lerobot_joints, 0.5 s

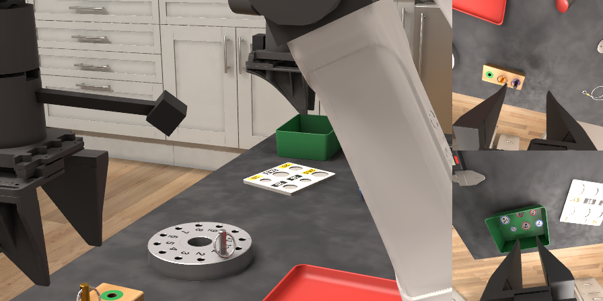R joints -15 33 71 75 89 -15, 423 -410 879, 3 0 -100, 1 100 0, 31. L joints 1 25 73 82 90 4, 398 294 922, -1 1 -100, -5 100 1, 75. Camera 55 748 1169, 39 -87 -29, -92 -40 -3
{"right_j1.pos": -15.4, "right_j2.pos": 33.0, "right_j3.pos": 71.1, "right_j4.pos": 74.5, "right_j5.pos": 89.4, "right_j6.pos": -14.7, "right_grip.pos": 42, "left_j1.pos": 0.8, "left_j2.pos": 25.2, "left_j3.pos": 73.5, "left_j4.pos": 81.8, "left_j5.pos": 90.4, "left_j6.pos": 3.7, "left_grip.pos": 100}

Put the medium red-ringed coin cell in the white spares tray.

{"right_j1.pos": -16.8, "right_j2.pos": 34.4, "right_j3.pos": 70.0, "right_j4.pos": 74.4, "right_j5.pos": 89.3, "right_j6.pos": -16.4, "right_grip.pos": 42, "left_j1.pos": 0.8, "left_j2.pos": 25.2, "left_j3.pos": 73.5, "left_j4.pos": 81.8, "left_j5.pos": 90.4, "left_j6.pos": 3.7, "left_grip.pos": 100}
